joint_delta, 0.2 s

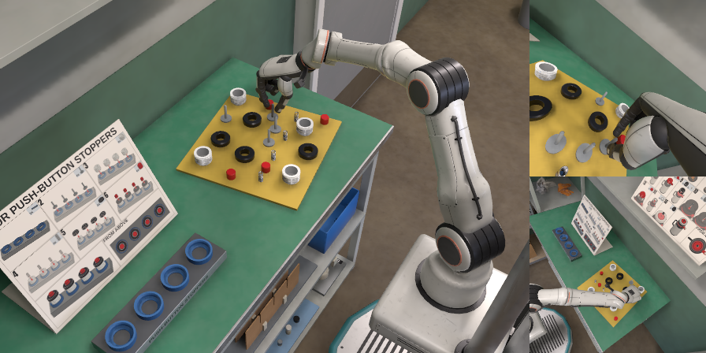R joints 26 29 87 26 38 -64, 742 -230 62, 7 1 -100, 100 5 7, 6, tips 21 47 177, 22 86 178, 9 62 105, -14 57 94, -30 55 85. Torso joints 373. Base. Camera 15 884 1201, 38 -56 -74, -83 -56 0

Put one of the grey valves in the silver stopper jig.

R500501502504495498500t500500500i500500500m500500500r500500500l501500500 B500500500
